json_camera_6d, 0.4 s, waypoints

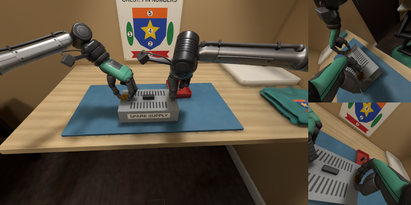R 71 -29 484, 0 76 65, 18 -64 75, 18, tips 14 29 124, 23 63 125, 7 61 124, -10 41 57, -22 42 51. L -112 -23 478, 0 75 66, -99 -10 10, 18, tips 14 -30 124, 23 -65 125, 6 -62 125, -10 -41 57, -22 -41 52. Base. Head -3 33. Camera 392, 1 -76 -65
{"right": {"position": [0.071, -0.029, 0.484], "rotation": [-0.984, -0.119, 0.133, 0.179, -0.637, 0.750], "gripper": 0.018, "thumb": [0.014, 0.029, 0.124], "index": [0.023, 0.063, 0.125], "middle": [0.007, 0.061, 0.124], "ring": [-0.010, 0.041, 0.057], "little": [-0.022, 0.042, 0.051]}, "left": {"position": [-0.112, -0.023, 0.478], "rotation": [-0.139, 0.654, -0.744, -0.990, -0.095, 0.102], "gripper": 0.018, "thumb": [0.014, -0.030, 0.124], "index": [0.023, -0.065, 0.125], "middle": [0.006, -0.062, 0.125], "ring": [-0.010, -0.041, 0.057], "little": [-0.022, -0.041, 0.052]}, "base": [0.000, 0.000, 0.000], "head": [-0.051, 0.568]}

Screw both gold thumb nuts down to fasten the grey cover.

{"right": {"position": [0.069, -0.031, 0.484], "rotation": [-0.579, -0.530, 0.620, 0.815, -0.381, 0.436], "gripper": 0.004, "thumb": [0.016, 0.040, 0.121], "index": [0.023, 0.059, 0.124], "middle": [0.006, 0.057, 0.123], "ring": [-0.010, 0.042, 0.056], "little": [-0.022, 0.042, 0.051]}, "left": {"position": [-0.111, -0.024, 0.475], "rotation": [-0.793, 0.397, -0.462, -0.609, -0.516, 0.602], "gripper": 0.003, "thumb": [0.016, -0.039, 0.122], "index": [0.023, -0.059, 0.124], "middle": [0.006, -0.057, 0.123], "ring": [-0.011, -0.042, 0.056], "little": [-0.022, -0.042, 0.051]}, "base": [0.000, 0.000, 0.000], "head": [-0.051, 0.568]}
